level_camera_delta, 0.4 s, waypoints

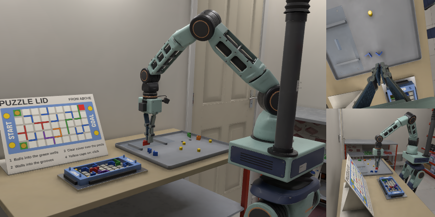R -49 369 1350, 1 100 1, 67 0 -74, 3. Base. Camera 459, 1 17 99, 100 -3 0

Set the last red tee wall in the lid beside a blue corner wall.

R420501405500433500497 B500500500
